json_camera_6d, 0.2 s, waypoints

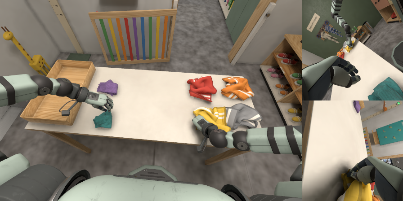R 243 131 711, 26 31 91, -51 -76 40, 0, tips 7 47 101, 16 38 101, 5 40 58, -8 34 50. L -206 43 633, 18 51 84, -98 8 16, 6, tips 13 -30 104, 18 -48 105, 3 -49 106, -11 -49 102. Base. Head 5 58. Camera 687, 0 -53 -85
{"right": {"position": [0.243, 0.131, 0.711], "rotation": [-0.820, 0.570, 0.046, -0.507, -0.762, 0.403], "gripper": 0.000, "thumb": [0.007, 0.047, 0.101], "index": [0.016, 0.038, 0.101], "middle": [0.005, 0.040, 0.058], "ring": [-0.008, 0.034, 0.050]}, "left": {"position": [-0.206, 0.043, 0.633], "rotation": [-0.015, 0.857, -0.514, -0.984, 0.078, 0.159], "gripper": 0.006, "thumb": [0.013, -0.030, 0.104], "index": [0.018, -0.048, 0.105], "middle": [0.003, -0.049, 0.106], "ring": [-0.011, -0.049, 0.102]}, "base": [0.000, 0.000, 0.000], "head": [0.089, 1.014]}

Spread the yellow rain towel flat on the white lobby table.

{"right": {"position": [0.241, 0.129, 0.706], "rotation": [-0.820, 0.571, 0.044, -0.508, -0.761, 0.405], "gripper": 0.000, "thumb": [0.012, 0.031, 0.103], "index": [0.013, 0.050, 0.103], "middle": [0.005, 0.038, 0.060], "ring": [-0.008, 0.033, 0.054]}, "left": {"position": [-0.205, 0.043, 0.633], "rotation": [-0.015, 0.858, -0.514, -0.984, 0.078, 0.159], "gripper": 0.006, "thumb": [0.013, -0.030, 0.104], "index": [0.018, -0.049, 0.105], "middle": [0.003, -0.049, 0.105], "ring": [-0.011, -0.049, 0.102]}, "base": [0.000, 0.000, 0.000], "head": [0.089, 1.014]}
